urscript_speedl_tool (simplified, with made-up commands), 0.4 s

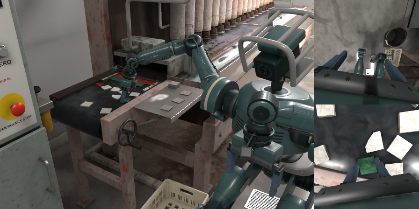R -183 618 1334, -27 96 5, 17 0 99, 47. L 231 503 574, 0 100 0, -68 0 73, 110. Base. Camera 1433, -1 44 90, 100 2 0

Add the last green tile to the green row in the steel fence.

right: speedl(in_tool([0.008, 0.004, -0.025, 0.00, 0.00, 0.01]), a=5)
right: rq_move(158)
left: speedl(in_tool([0.000, 0.000, 0.000, 0.00, 0.00, 0.00]), a=5)
left: rq_move(0)
set_base([0.000, 0.000, 0.000])
